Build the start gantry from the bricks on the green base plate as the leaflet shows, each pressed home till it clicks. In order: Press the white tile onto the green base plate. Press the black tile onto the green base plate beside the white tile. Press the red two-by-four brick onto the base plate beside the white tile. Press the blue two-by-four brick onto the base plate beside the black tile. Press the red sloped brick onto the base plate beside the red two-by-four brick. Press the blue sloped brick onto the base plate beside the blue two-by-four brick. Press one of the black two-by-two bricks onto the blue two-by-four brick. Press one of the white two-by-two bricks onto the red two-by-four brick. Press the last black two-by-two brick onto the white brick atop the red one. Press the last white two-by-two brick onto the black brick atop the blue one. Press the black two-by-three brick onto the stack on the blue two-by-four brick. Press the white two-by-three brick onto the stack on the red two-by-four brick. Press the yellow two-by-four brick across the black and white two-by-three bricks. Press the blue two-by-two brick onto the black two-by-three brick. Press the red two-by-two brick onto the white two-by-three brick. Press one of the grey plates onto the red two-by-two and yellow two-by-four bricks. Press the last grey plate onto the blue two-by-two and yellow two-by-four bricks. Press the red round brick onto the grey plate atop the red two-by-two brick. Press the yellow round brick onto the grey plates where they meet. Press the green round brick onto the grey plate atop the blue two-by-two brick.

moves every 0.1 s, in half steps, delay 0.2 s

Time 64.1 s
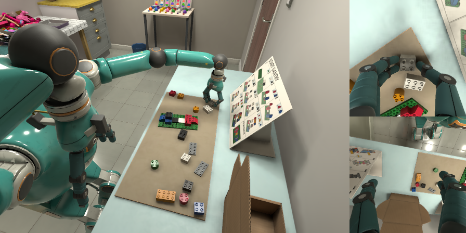C542 R462583304500600500504500600126t500425646i512574647m488574647e424551247 L556655453499600501566501424031t500525646i512476646m488476647e483598463

Lt500481492i500513495m500513495
Lt500477490i500517493m500518493
L500498500i500517494
L498486499t500478491i500518494m500519494
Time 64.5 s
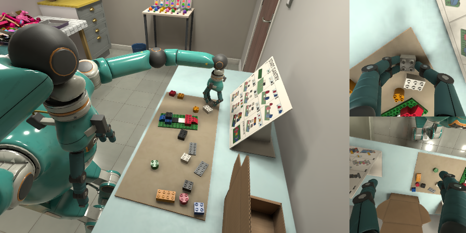C542 R462583304500600500504500600126t500425646i512574647m488574647e424551247 L556655453500600501566501424026t500521645i512478646m488478646e483598463

L493470496500504500500
L476456476500516500500
L454450454502530501500
L434456432502544501500
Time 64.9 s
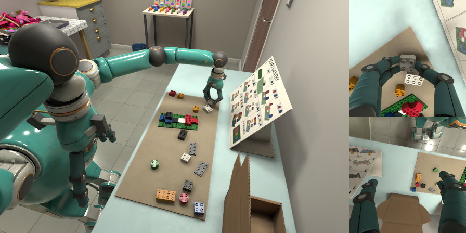C542 R462583304500600500504500600126t500425646i512574647m488574647e424551247 L555651452500600501563501423025t500521645i512478646m488478646e483596464

L422468418500554500500
L415480413501556503500
L415486413501556503500e487484515
L420492415501554503500
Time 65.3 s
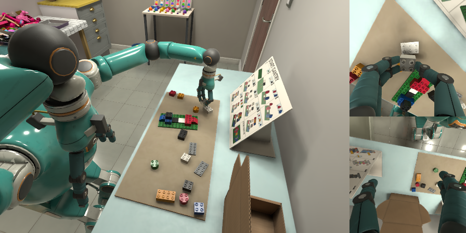C542 R462583304500600500504500600126t500425646i512574647m488574647e424551247 L541643437501600502534502406025t500521645i512478646m488478646e477592472

L429498427501548503500
L448502445499536502500
L469502467499522502500
L486504485
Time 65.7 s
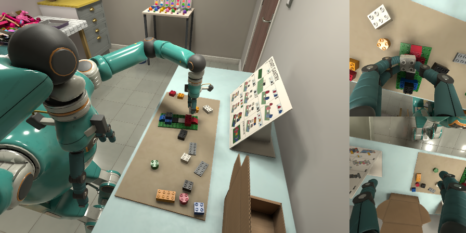C542 R462583304500600500504500600126t500425646i512574647m488574647e424551247 L525641420501600504497504400025t500521645i512478646m488478646e475590473

L496504494499502502500
L500504500
hold
hold
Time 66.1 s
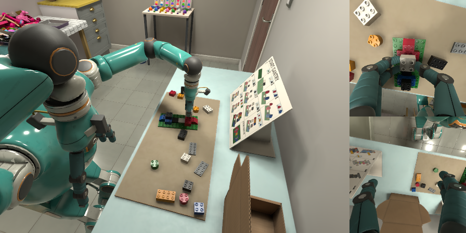C542 R462583304500600500504500600126t500425646i512574647m488574647e424551247 L522642417500600504490504401025t500521645i512478646m488478646e476590473

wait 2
L500508500
L500516500499502502500
L500522500
L499524502
